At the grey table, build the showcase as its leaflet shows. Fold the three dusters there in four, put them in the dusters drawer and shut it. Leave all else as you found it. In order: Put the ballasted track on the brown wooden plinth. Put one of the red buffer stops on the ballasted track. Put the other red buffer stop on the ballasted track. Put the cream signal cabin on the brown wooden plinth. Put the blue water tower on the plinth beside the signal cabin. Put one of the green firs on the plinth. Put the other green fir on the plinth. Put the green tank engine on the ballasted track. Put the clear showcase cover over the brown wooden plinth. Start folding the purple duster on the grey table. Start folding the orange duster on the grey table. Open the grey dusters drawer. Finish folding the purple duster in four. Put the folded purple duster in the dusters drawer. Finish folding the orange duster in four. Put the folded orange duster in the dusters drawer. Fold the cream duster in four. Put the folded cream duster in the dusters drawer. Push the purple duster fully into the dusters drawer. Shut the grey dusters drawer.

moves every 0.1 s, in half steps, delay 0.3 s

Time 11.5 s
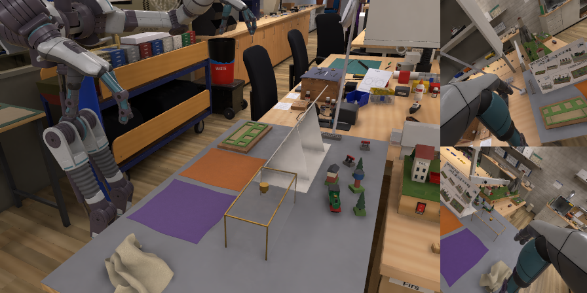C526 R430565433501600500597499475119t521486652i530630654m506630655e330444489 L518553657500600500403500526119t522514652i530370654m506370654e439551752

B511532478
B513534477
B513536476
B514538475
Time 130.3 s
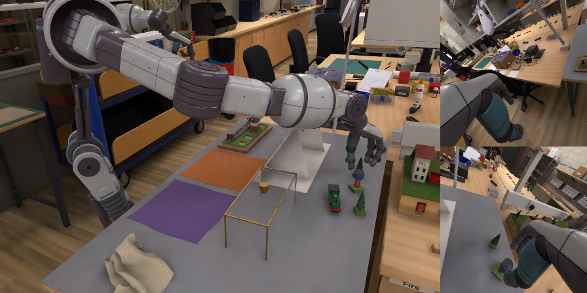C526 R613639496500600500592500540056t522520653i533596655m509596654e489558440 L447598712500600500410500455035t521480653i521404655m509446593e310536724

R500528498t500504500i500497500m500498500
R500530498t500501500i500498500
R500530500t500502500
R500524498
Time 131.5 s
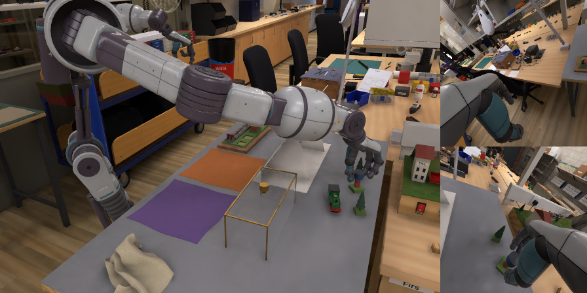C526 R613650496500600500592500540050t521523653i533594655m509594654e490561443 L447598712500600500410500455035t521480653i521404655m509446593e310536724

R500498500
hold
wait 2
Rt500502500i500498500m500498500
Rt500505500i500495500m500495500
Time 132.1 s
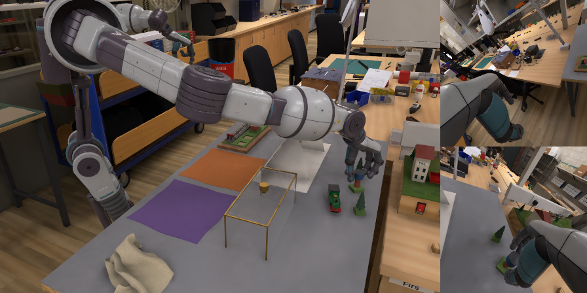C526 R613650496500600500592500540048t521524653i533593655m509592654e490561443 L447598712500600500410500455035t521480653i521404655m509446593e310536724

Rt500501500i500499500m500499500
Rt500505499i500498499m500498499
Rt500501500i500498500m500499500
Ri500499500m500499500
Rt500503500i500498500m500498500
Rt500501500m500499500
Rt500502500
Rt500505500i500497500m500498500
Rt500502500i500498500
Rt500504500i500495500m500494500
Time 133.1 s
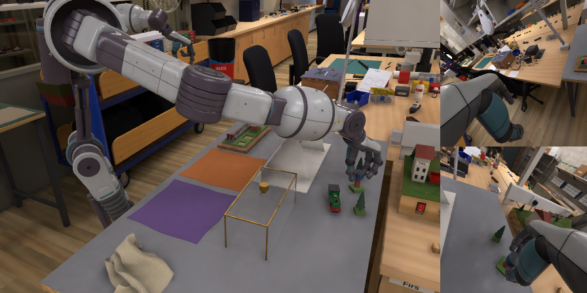C526 R613650496500600500592500540039t521529653i533588654m509589654e490561443 L447598712500600500410500455035t521480653i521404655m509446593e310536724

Rt500506500i500493500m500492500
Rt500504500i500490500m500490500
Rt500504500i500496500m500495500
Rt500499500i500499500m500499500
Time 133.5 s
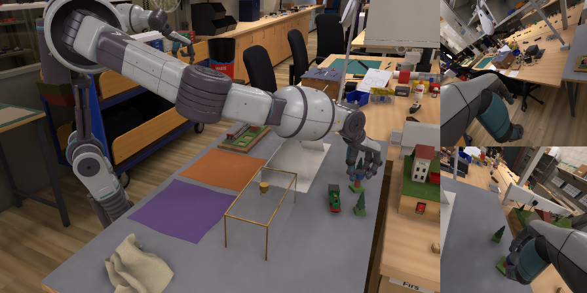C526 R613650496500600500592500540029t522533653i533583654m509583654e490561443 L447598712500600500410500455035t521480653i521404655m509446593e310536724

Rt500504499
Rt501508498i500497499m500499499
hold
Ri500495499m500497499
Ri499495499
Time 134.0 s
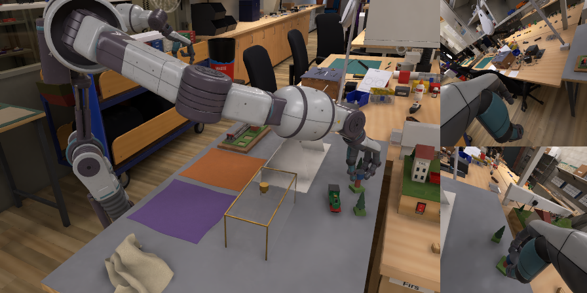C526 R613650496500600500592500540025t521534653i534581655m509579654e490561443 L447598712500600500410500455035t521480653i521404655m509446593e310536724

hold
Rt500504499i499497499m499498500
hold
hold
R498484498t501505499m500499499
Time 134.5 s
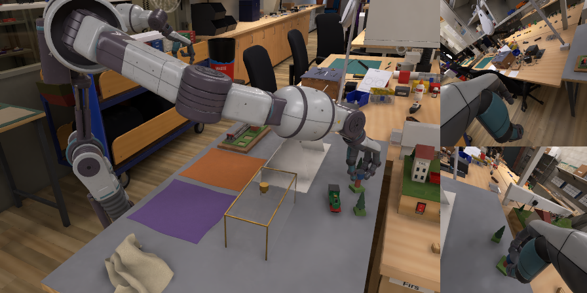C526 R613650496500600500592500540024t521535653i534580655m509578654e490561443 L447598712500600500410500455035t521480653i521404655m509446593e310536724

R496464498
R494442494498500500500
R491432487
R482426477500496500500
R473428462500494502500
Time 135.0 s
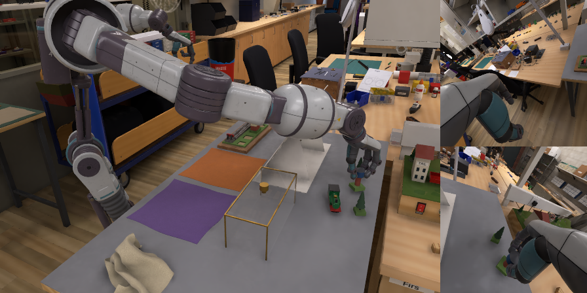C526 R613645495500600500592500539024t521535653i534580655m509578654e489559440 L447598712500600500410500455035t521480653i521404655m509446593e310536724

R464434451500492502500
R458440445502490502500t501506499i500496499
R450446444502488500500t501507499m500498500
R444454446500488500500
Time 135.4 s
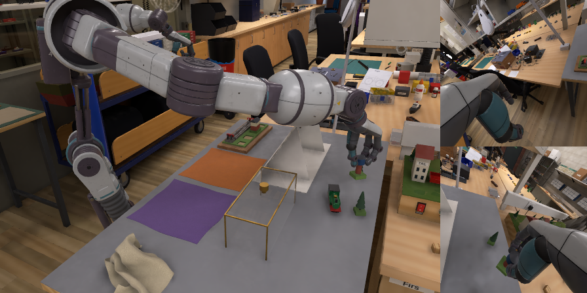C526 R608629488500600499590500543024t521535653i534580655m509578654e483552432 L447598712500600500410500455035t521480653i521404655m509446593e310536724

R436464447500488502500
R430470446502488502500i499495499m500498499
R426474446502486502500
R424478446500486502500
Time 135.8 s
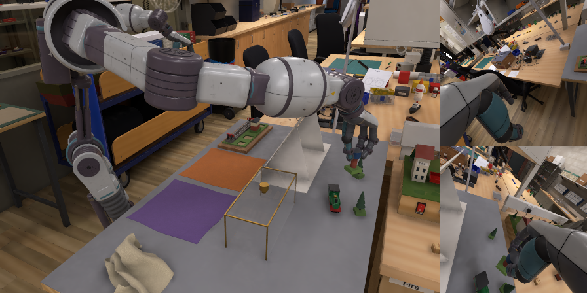C526 R596619477501600499587500550023t521535653i534580655m509578654e471544421 L447598712500600500410500455035t521480653i521404655m509446593e310536724

R424478448500486502500
R424478450502488502500
R423480462502488502500e432462467
R421484478502486502500e440466473
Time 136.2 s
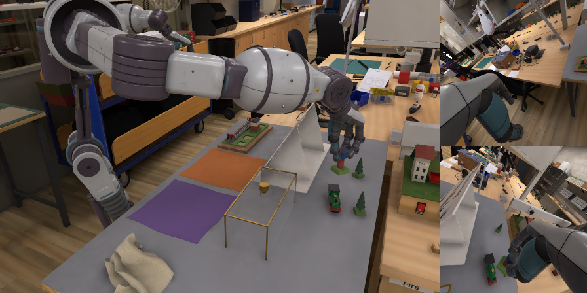C526 R583615468501600499582500557023t521535653i534580655m509578654e458535412 L447598712500600500410500455035t521480653i521404655m509446593e310536724

R420490502502486502500e444468478
R416496520500486502500
R417494534500486500500
R415498538500486502500
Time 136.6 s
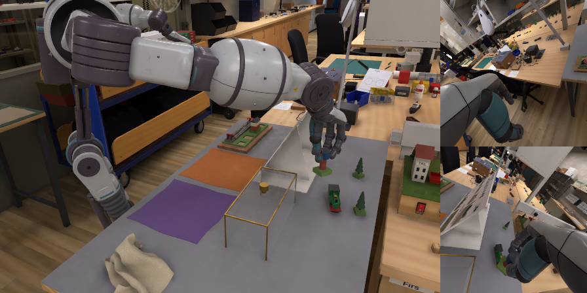C526 R565611462500600499576500565023t521535653i534580655m509578654e445527406 L447598712499600500410499455035t521480653i521404655m509446593e310537724

R415498540502488502500
R415498540502488502500
R415498540502486502500
R417498542502486502500
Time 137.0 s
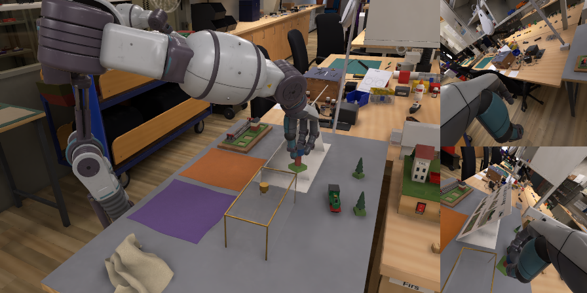C526 R550610468501600499570500571023t521535653i534580655m509578654e435520403 L447598712500600500410500455035t521480653i521404655m509446593e310536724

R422498546502486502500
R430502553500488502500
R445506564500488500500e496498500
R460510575500490500500
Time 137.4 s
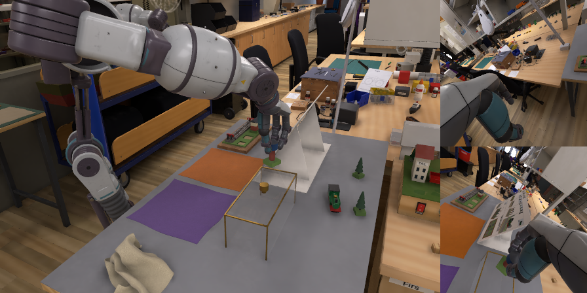C526 R531610477500600499562500578023t521535653i534580655m509578654e426515402 L447598712500600500410500455035t521480653i521404655m509446593e310536724

R471512584502490502500
R475512588502490502500
R477512590502490500500
R477512590500490500500
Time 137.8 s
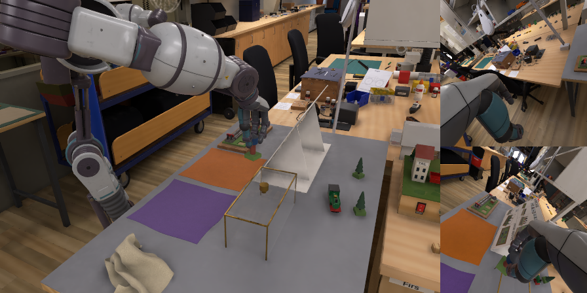C526 R522611490501600499557500582023t521535653i534580655m509578654e429515402 L447598712500600500410500455035t521480653i521404655m509446593e310536724

R475512590500492500500
R475512590502492500500
R475514588502490500500
R477514589500490500500
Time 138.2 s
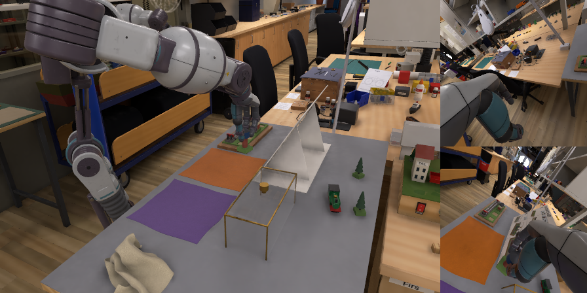C526 R516614511500600499551501586023t521535653i534580655m509578654e439520404 L447598712500600500410500455035t521480653i521404655m509446593e310536724

R479514589500490500500
R483514589500490500500
R491516590502492500500
R501516590502492500500
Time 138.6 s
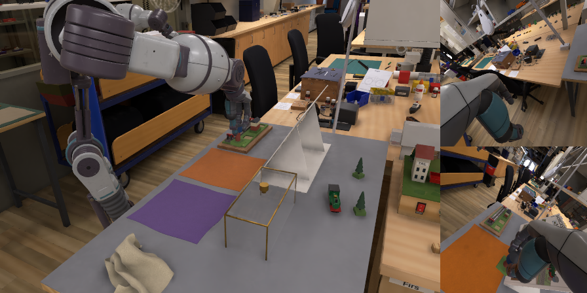C526 R512617529500600499545501589023t521535653i534580655m509578654e452529409 L447598712500600500410500455035t521480653i521404655m509446593e310536724

R513520587500492500500
R521520588500492500500e576564558
R525522588500494498500e573558564
R525520588500494498500
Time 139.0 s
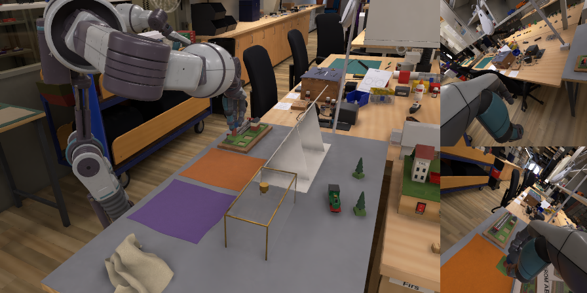C526 R511620547500600500539501592023t521535653i534580655m509578654e467543418 L447598712500600500410500455035t521480653i521404655m509446593e310536724

R521522588500494498500
R522520582500494500500
R514512553
R506504521502498498500
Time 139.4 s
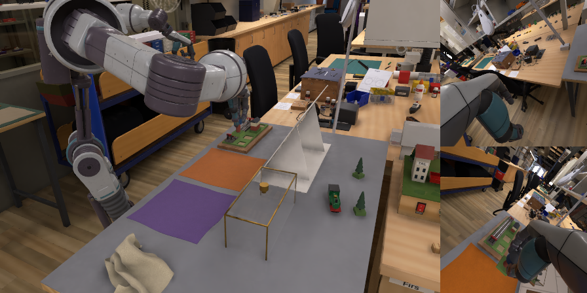C526 R516624563500600499535501593023t521535653i534580655m509578654e481555431 L447598712500600500410500455035t521480653i521404655m509446593e310536724

hold
hold
hold
hold
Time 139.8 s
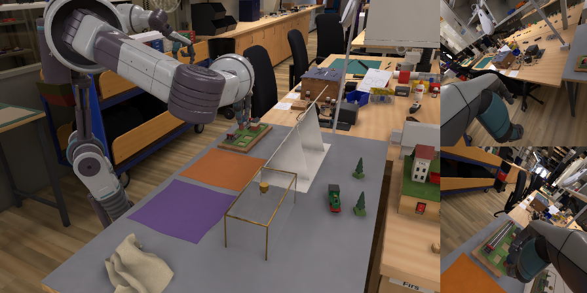C526 R519627573500600500533500594023t521535653i534580655m509578654e486559437 L447598712500600500410500456035t521480653i521404655m509446593e310536724

R511508535500498500500
R521518570500494500500
R523528588500492500500
R526532582498494500500
